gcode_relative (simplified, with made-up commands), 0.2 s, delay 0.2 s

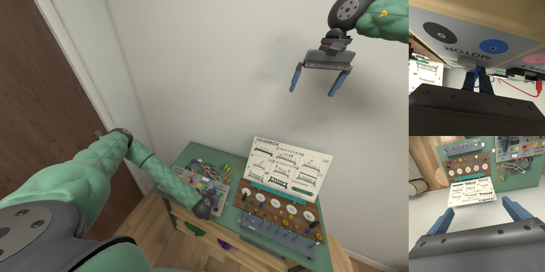R 726 -152 647, 0 0 -100, 0 100 0, 110. L 564 134 43, 79 -4 -61, 5 100 0, 11. Camera 144 30 826, 72 28 -63, 36 -93 0

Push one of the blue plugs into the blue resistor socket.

T1 G91 G1 X-0.5 Y0.1 Z0.3
T2 G91 G1 X-4.2 Y0.2 Z6.8 A0.0 B0.0 C0.0 S26.2
